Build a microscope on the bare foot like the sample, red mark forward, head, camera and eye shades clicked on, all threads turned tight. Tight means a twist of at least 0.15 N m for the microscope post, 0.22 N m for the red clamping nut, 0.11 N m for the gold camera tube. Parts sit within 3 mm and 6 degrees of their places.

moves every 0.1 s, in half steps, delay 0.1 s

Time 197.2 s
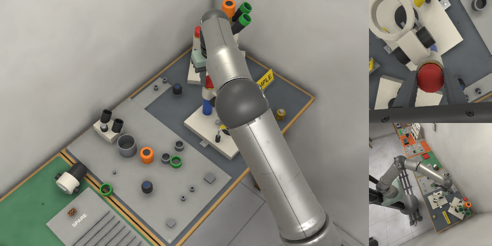C556 R519734447501600499404500472035e525648361

R500500500500498500500
R500500500500480500500
R500500500499456502500
R500500500499428502500
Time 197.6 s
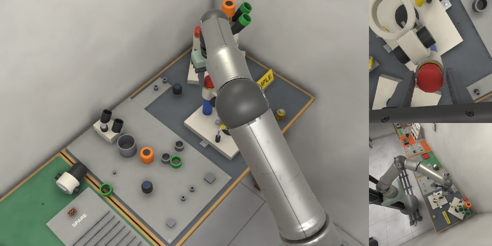C556 R518734446501600499406500466045e526648361

R499500502500404500500
R500502500500392500500
R500500500500388500500
R500500500500386500500
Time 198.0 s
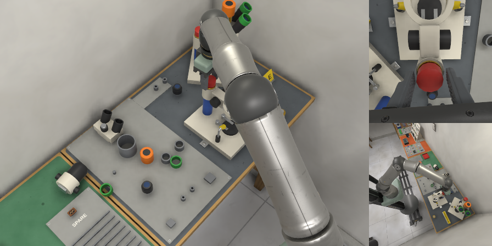C556 R518734447501600499447500415045e531646362

R500500500500386500500
R502500501500386500500
R500498500500386500500
R500500500500386500500
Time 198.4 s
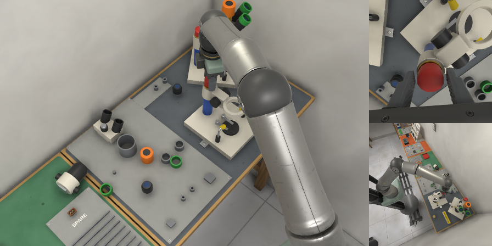C556 R518734447501600500530500405045e537644364

R500502500500386500500
R500500500499386502500
R499498502499386502500
R499500502500386500500
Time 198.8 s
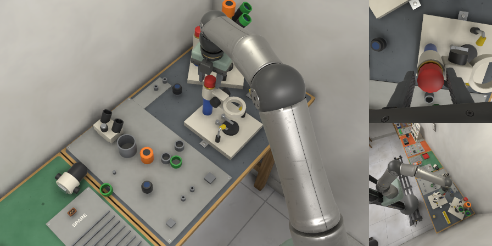C556 R518734447500600501592500462045e543642366

R500500500500386500500
R500500500500388500500
R500500500500386500500
R498500499500386500500
